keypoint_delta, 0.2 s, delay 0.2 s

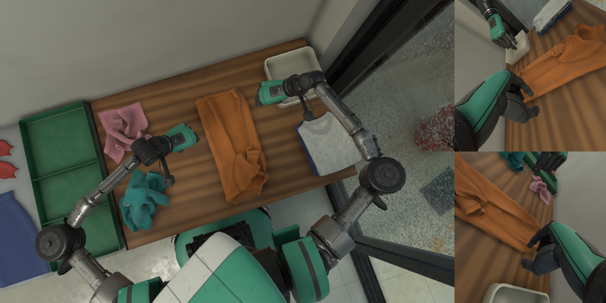R 138 1037 349, -4 99 15, -98 -2 -18, 13, tips 15 27 124, 15 66 125, 6 44 74, -10 40 66, -21 39 59. L -129 1014 197, -3 99 12, -88 3 -47, 13, tips 15 -27 125, 15 -66 126, 6 -44 74, -10 -40 66, -22 -39 59. Base. Camera 1164, 0 99 17, 100 0 0

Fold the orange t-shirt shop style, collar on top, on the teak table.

R492503503505499503496499501t500497500i500503500m500500500r500501500l500500500 L518501501496500496504500499t500502500i500498500m500500500r500500500l500500500 B500500500
